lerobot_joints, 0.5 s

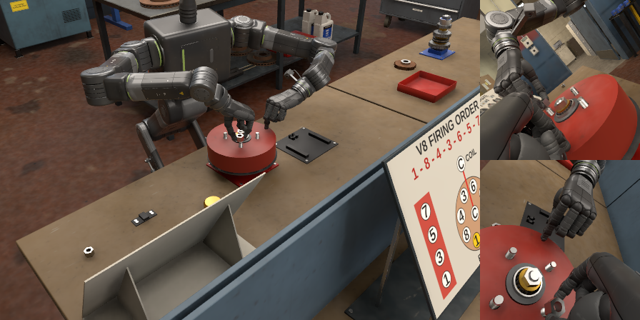R joints 107 41 -92 88 118 -64 -36, 526 -109 967, 0 -1 -100, 18 98 -1, 7, tips 15 32 124, 15 63 125, 7 45 62, -10 43 56, -22 42 51. L joints 83 42 -75 95 129 -48 -55, 491 24 938, 2 -48 -88, -2 88 -48, 0, tips 21 -44 81, 17 -49 125, 6 -44 74, -10 -40 66, -22 -39 60. Torso joints 213. Base. Camera 1424 -686 1639, -69 44 -58, 56 83 -3
{"right_j1.pos": 107.3, "right_j2.pos": 40.7, "right_j3.pos": -92.1, "right_j4.pos": 87.9, "right_j5.pos": 118.3, "right_j6.pos": -64.1, "right_j7.pos": -36.2, "right_grip.pos": 8, "right_thumb_x.pos": 15.3, "right_thumb_y.pos": 31.5, "right_thumb_z.pos": 124.0, "right_index_x.pos": 15.3, "right_index_y.pos": 62.6, "right_index_z.pos": 124.8, "right_middle_x.pos": 6.5, "right_middle_y.pos": 45.0, "right_middle_z.pos": 62.3, "right_ring_x.pos": -10.2, "right_ring_y.pos": 43.3, "right_ring_z.pos": 55.6, "right_little_x.pos": -21.9, "right_little_y.pos": 41.7, "right_little_z.pos": 50.9, "left_j1.pos": 82.9, "left_j2.pos": 42.2, "left_j3.pos": -75.0, "left_j4.pos": 94.9, "left_j5.pos": 128.7, "left_j6.pos": -47.9, "left_j7.pos": -55.5, "left_grip.pos": 0, "left_thumb_x.pos": 21.1, "left_thumb_y.pos": -44.4, "left_thumb_z.pos": 80.7, "left_index_x.pos": 17.0, "left_index_y.pos": -48.8, "left_index_z.pos": 124.8, "left_middle_x.pos": 5.8, "left_middle_y.pos": -43.8, "left_middle_z.pos": 74.2, "left_ring_x.pos": -9.9, "left_ring_y.pos": -40.3, "left_ring_z.pos": 65.9, "left_little_x.pos": -22.1, "left_little_y.pos": -38.7, "left_little_z.pos": 59.9, "t1.pos": 213.5, "forward.pos": 0.0, "left.pos": 0.0, "turn_left.pos": 0.0}

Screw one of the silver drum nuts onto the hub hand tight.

{"right_j1.pos": 107.4, "right_j2.pos": 40.9, "right_j3.pos": -92.0, "right_j4.pos": 88.0, "right_j5.pos": 118.3, "right_j6.pos": -64.2, "right_j7.pos": -36.2, "right_grip.pos": 0, "right_thumb_x.pos": 16.2, "right_thumb_y.pos": 42.0, "right_thumb_z.pos": 120.8, "right_index_x.pos": 17.3, "right_index_y.pos": 52.7, "right_index_z.pos": 121.6, "right_middle_x.pos": 6.5, "right_middle_y.pos": 45.0, "right_middle_z.pos": 62.2, "right_ring_x.pos": -10.3, "right_ring_y.pos": 43.6, "right_ring_z.pos": 55.4, "right_little_x.pos": -21.4, "right_little_y.pos": 41.3, "right_little_z.pos": 51.2, "left_j1.pos": 82.6, "left_j2.pos": 42.1, "left_j3.pos": -75.6, "left_j4.pos": 94.9, "left_j5.pos": 128.2, "left_j6.pos": -47.7, "left_j7.pos": -55.3, "left_grip.pos": 0, "left_thumb_x.pos": 21.7, "left_thumb_y.pos": -44.6, "left_thumb_z.pos": 80.8, "left_index_x.pos": 17.0, "left_index_y.pos": -47.6, "left_index_z.pos": 124.9, "left_middle_x.pos": 5.8, "left_middle_y.pos": -43.8, "left_middle_z.pos": 74.1, "left_ring_x.pos": -10.0, "left_ring_y.pos": -39.9, "left_ring_z.pos": 66.4, "left_little_x.pos": -22.1, "left_little_y.pos": -38.8, "left_little_z.pos": 59.8, "t1.pos": 213.1, "forward.pos": -0.1, "left.pos": -0.1, "turn_left.pos": 0.0}
